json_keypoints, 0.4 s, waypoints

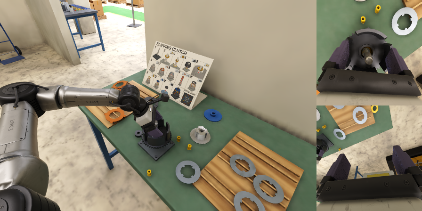R 533 0 436, 0 0 -100, 0 -100 0, 94. L 420 441 133, 48 -29 -83, -52 -85 0, 81. Base. Camera 203 72 613, 39 65 -65, 86 -52 0
{"right": {"points": [533.1, 0.4, 556.2, 533.1, 57.3, 436.2, 533.1, -56.7, 436.2]}, "left": {"points": [363.1, 476.0, 233.0, 393.7, 397.5, 133.6, 446.7, 484.0, 133.4]}, "base": [0.0, 0.0, 0.000]}

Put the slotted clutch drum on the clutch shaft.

{"right": {"points": [533.8, 1.0, 556.5, 533.8, 58.0, 436.5, 533.7, -56.0, 436.5]}, "left": {"points": [362.0, 472.4, 236.9, 390.2, 391.8, 135.2, 449.6, 488.7, 138.4]}}
